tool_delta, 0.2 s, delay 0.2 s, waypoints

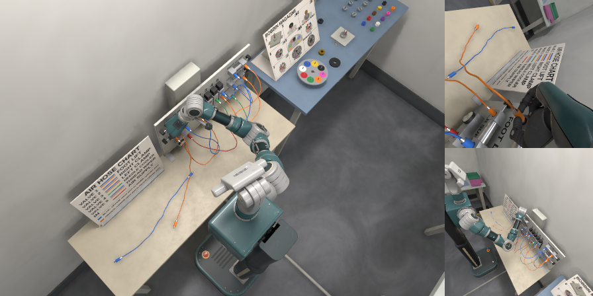R -151 1419 681, -19 91 36, -64 17 -75, 2, tips 18 35 106, 18 58 108, 6 46 63, -10 43 56, -22 41 51. Base. Camera 1702, 4 92 39, 100 -4 0

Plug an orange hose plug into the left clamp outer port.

R499499501500500500498t501514493i503486492m500499500r500500500l501499501 B500500500
